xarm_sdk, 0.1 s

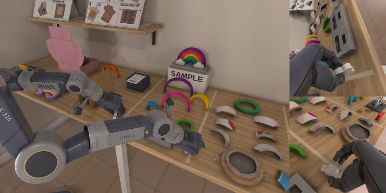R 547 -524 48, 38 20 -91, 47 -88 0, 36, tips 15 21 124, 24 72 125, 6 72 125, -10 40 66, -21 39 59. L 489 -187 72, 38 18 -91, -44 90 0, 9, tips 15 -34 124, 24 -58 125, 6 -57 125, -10 -43 56, -22 -42 51. Base. Camera 77 -677 576, 66 52 -55, 61 -79 -1
right.set_servo_cartesian([546.5, -524.3, 47.5, 180.0, -25.1, 27.8])
right.set_gripper_position(322)
right.move_thumb(15.3, 20.8, 124.1)
right.move_index(23.8, 71.9, 125.4)
right.move_middle(6.1, 72.3, 125.2)
right.move_ring(-9.7, 40.3, 66.4)
right.move_little(-20.9, 39.2, 59.3)
left.set_servo_cartesian([489.1, -187.4, 72.3, 179.9, 24.8, -154.2])
left.set_gripper_position(76)
left.move_thumb(14.7, -33.8, 123.9)
left.move_index(23.5, -57.7, 125.2)
left.move_middle(5.8, -57.1, 125.4)
left.move_ring(-9.8, -43.1, 56.0)
left.move_little(-21.9, -42.2, 50.7)
base.move(0.0, 0.0, 0.0)

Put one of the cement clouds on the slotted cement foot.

right.set_servo_cartesian([550.5, -521.8, 38.2, 179.9, -25.2, 27.8])
right.set_gripper_position(258)
right.move_thumb(15.2, 23.0, 124.1)
right.move_index(23.8, 66.9, 125.4)
right.move_middle(6.1, 67.3, 125.2)
right.move_ring(-9.7, 40.4, 66.6)
right.move_little(-21.5, 39.2, 58.9)
left.set_servo_cartesian([488.8, -187.4, 72.5, 179.9, 24.8, -154.2])
left.set_gripper_position(0)
left.move_thumb(16.1, -54.7, 116.0)
left.move_index(21.7, -47.1, 120.4)
left.move_middle(5.2, -45.2, 119.5)
left.move_ring(-10.0, -42.9, 55.9)
left.move_little(-21.4, -41.8, 51.0)
